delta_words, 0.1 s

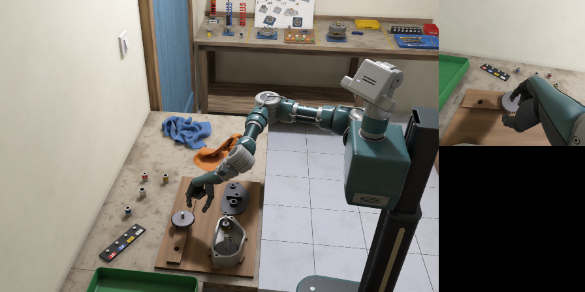R -79 993 1045, -22 90 -38, -91 -4 41, 22, tips 15 21 124, 15 72 126, 6 44 74, -10 40 66, -21 39 60. Base. Camera 1128, 0 58 81, 100 1 0

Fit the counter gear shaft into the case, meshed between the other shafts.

R left 31 down 17 away 33 cw 3 close 1t500500500i500500500m500500500r500500500l500500500
